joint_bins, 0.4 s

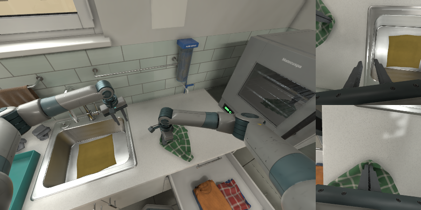R joints 62 18 -91 96 62 -83 -30, 525 -15 943, -1 0 -100, 94 34 -1, 2. L joints 64 48 -75 106 72 -84 -90, 590 251 1061, 7 -9 -99, -55 83 -11, 40. Torso joints 941. Base. Head 3 45. Camera 138 6 1669, 70 4 -71, 5 -100 0

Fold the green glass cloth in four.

125 109 127 123 123 123 141 0 130 126 126 116 135 130 85 81 128 128 128 128 128 128
